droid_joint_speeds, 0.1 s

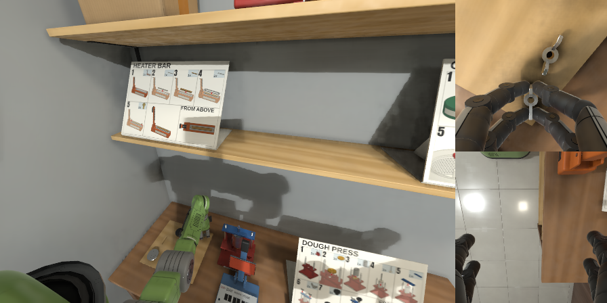R joints 70 -18 84 49 115 154 43, 219 -582 233, 0 0 -100, 100 3 0, 126, tips 18 -74 147, 18 74 147, -18 74 147, -18 -74 147. L joints 14 19 27 39 147 104 -13, 572 321 30, 0 0 -100, 83 55 0, 0, tips 18 7 147, 18 -9 147, -18 -8 147, -18 8 147. Torso joints 759. Base. Camera 119 28 872, 82 28 -49, 32 -95 0

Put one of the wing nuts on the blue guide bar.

[0.01, 0.00, 0.00, 0.00, 0.00, 0.00, 0.00, 0.00, 0.000, 0.000, 0.000, 0.000, 0.000, 0.000, 0.000, 0.000, 0.000, 0.000, 0.000, 0.000, 0.01, -0.05, 0.11, 0.04, -0.06, 0.13, -0.07, 1.00, 0.000, 0.000, 0.000, 0.000, 0.000, 0.000, 0.000, 0.000, 0.000, 0.000, -0.014, -0.007, 0.000, 0.000, 0.000, 0.00]
